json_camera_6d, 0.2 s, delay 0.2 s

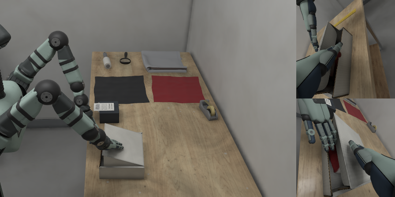R -199 253 1509, -28 76 58, 65 -30 70, 26, tips 47 87 62, 23 121 80, 3 131 83, -15 123 81. L -285 201 1625, -14 79 60, -70 -51 50, 25, tips 46 -87 63, 23 -120 81, 3 -129 86, -17 -119 82. Base. Camera 2041, 6 -83 -55
{"right": {"position": [-0.199, 0.253, 1.509], "rotation": [-0.710, -0.572, 0.411, 0.648, -0.301, 0.700], "gripper": 0.026, "thumb": [0.047, 0.087, 0.062], "index": [0.023, 0.121, 0.080], "middle": [0.003, 0.131, 0.083], "ring": [-0.015, 0.123, 0.081]}, "left": {"position": [-0.285, 0.201, 1.625], "rotation": [-0.700, 0.352, -0.622, -0.701, -0.507, 0.502], "gripper": 0.025, "thumb": [0.046, -0.087, 0.063], "index": [0.023, -0.120, 0.081], "middle": [0.003, -0.129, 0.086], "ring": [-0.017, -0.119, 0.082]}, "base": [0.000, 0.000, 0.000]}

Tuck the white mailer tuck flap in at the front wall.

{"right": {"position": [-0.204, 0.269, 1.518], "rotation": [-0.723, -0.541, 0.430, 0.648, -0.314, 0.694], "gripper": 0.021, "thumb": [0.047, 0.087, 0.062], "index": [0.023, 0.119, 0.083], "middle": [0.004, 0.125, 0.090], "ring": [-0.015, 0.123, 0.081]}, "left": {"position": [-0.303, 0.175, 1.631], "rotation": [-0.683, 0.364, -0.633, -0.721, -0.471, 0.508], "gripper": 0.025, "thumb": [0.047, -0.087, 0.063], "index": [0.023, -0.120, 0.081], "middle": [0.003, -0.129, 0.086], "ring": [-0.019, -0.124, 0.076]}, "base": [0.000, 0.000, 0.000]}
